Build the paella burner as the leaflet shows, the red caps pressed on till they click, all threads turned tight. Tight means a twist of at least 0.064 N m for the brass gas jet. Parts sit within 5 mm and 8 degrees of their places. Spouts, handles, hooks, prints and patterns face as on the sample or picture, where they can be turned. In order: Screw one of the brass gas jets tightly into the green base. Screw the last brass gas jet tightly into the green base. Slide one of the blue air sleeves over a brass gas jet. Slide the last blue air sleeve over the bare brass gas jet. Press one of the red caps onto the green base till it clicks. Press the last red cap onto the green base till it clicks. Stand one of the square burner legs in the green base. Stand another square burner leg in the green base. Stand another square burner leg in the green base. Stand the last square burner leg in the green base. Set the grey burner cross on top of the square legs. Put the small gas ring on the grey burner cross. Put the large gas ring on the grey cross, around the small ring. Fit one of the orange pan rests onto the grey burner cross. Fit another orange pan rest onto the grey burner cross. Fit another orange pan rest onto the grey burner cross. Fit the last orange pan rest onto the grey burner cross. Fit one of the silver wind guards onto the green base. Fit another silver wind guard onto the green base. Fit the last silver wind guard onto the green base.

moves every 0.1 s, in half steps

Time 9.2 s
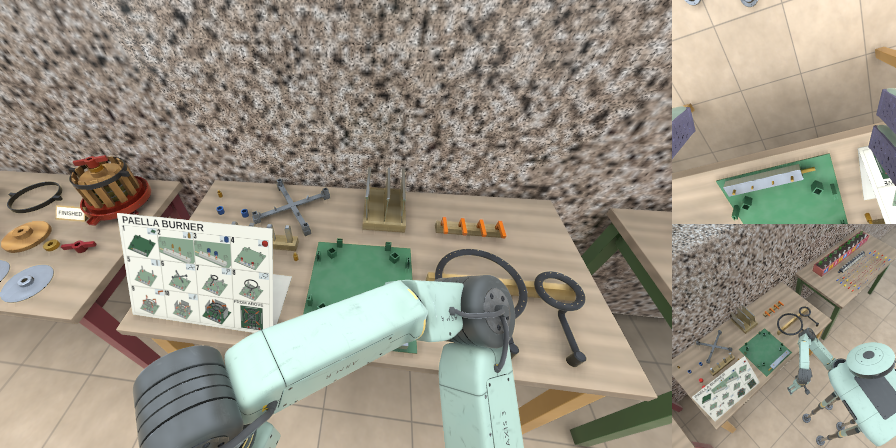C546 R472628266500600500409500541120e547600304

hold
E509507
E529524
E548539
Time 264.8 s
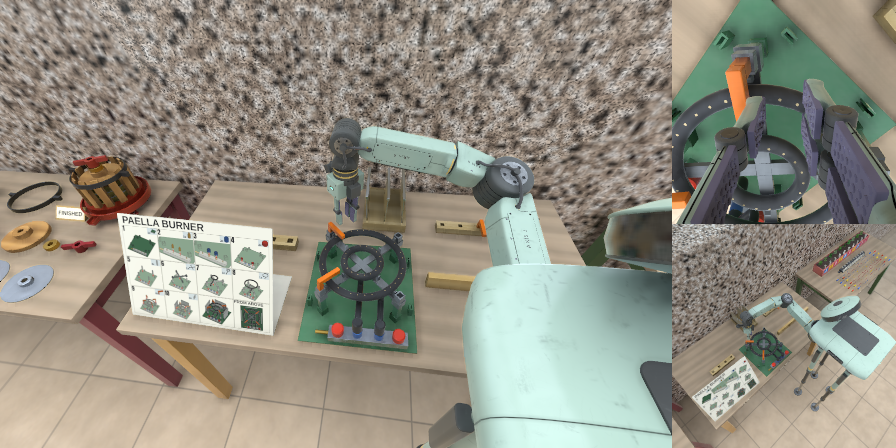C546 R507651405498600499583502555029e593607383

R600518524500518500500e594514490
R604518523498518498500e589516487
R602518521498518498500e584514482
R602518522500518498500
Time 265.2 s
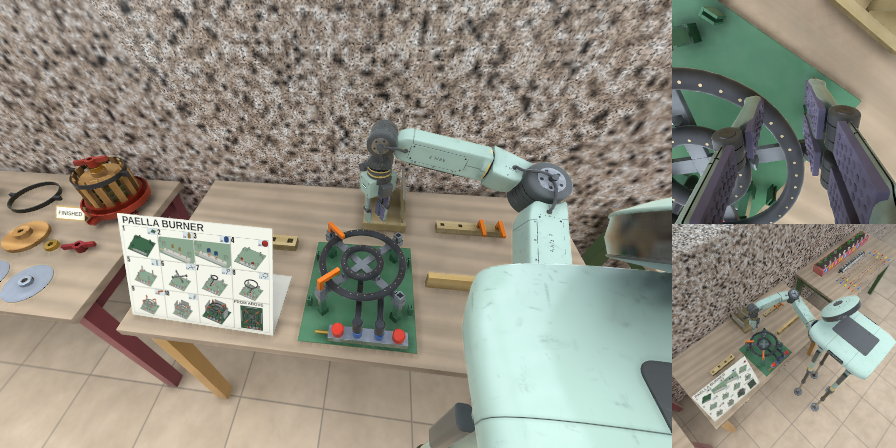C546 R529655410498600499590502544030e613610380

R600518522500518498500
R604518523500520498500
R602518523500520498500
R602518522500518498500
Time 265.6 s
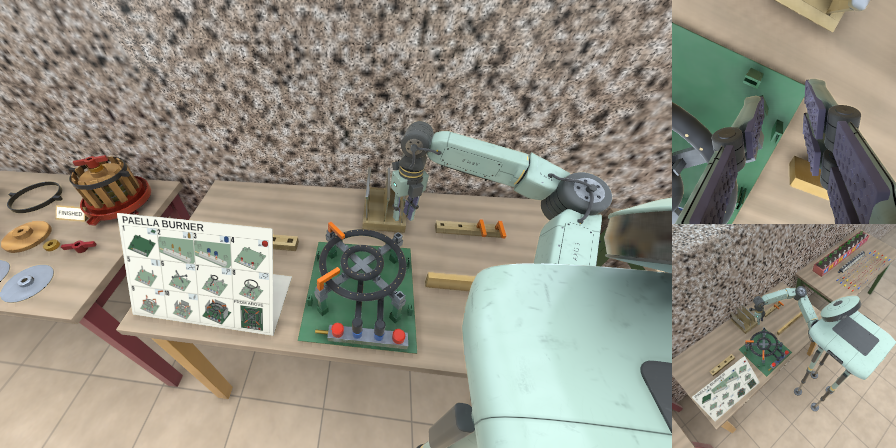C546 R550659415499600499595502530030e630612373

R600518522500518498500
R604518523500518498500
R602518523500518500500
R602518522500520500500
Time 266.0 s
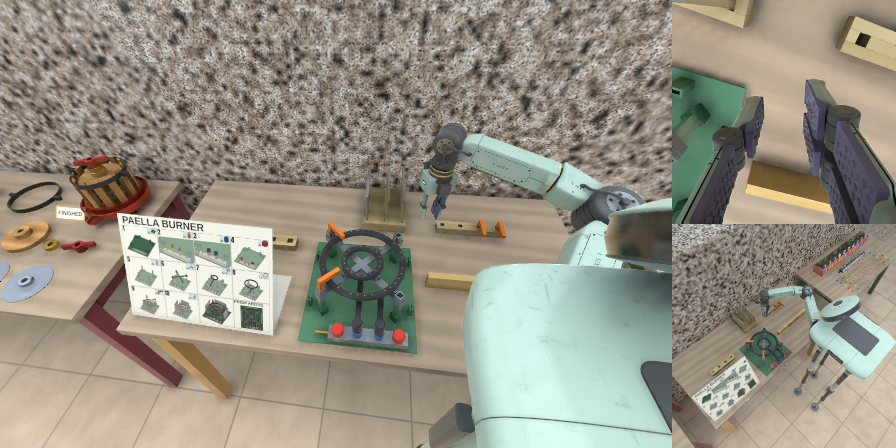C546 R572663420499600499598502517030e643615365

R602518522500520498500e547518463
R602518522500518498500
R602518522500518498500
R602518523500518498500
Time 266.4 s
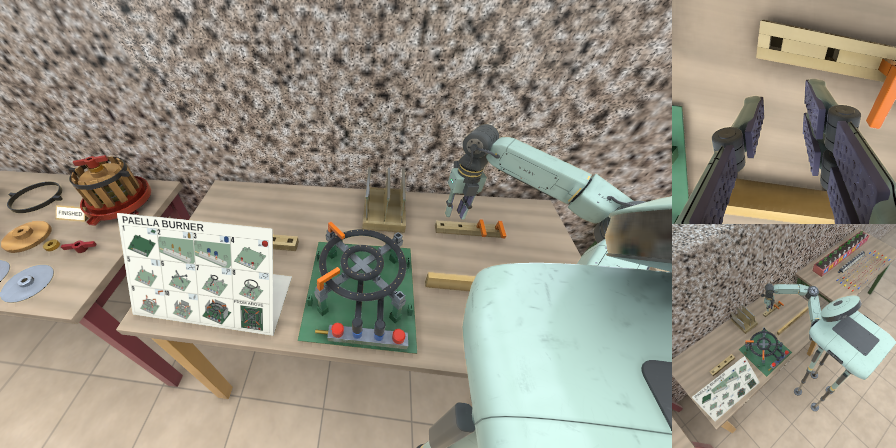C546 R594667424499600499600501503030e652619357

R600518522500518498500
R592518519500516498500
R582514518502516498500
R557508514502512500500
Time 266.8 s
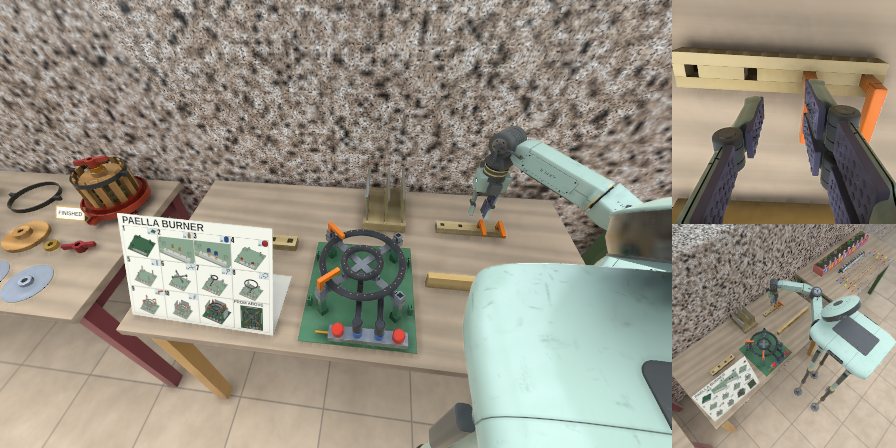C546 R614670429500600499600500491030e658621351

R535506507
R517504504500502498500
hold
hold
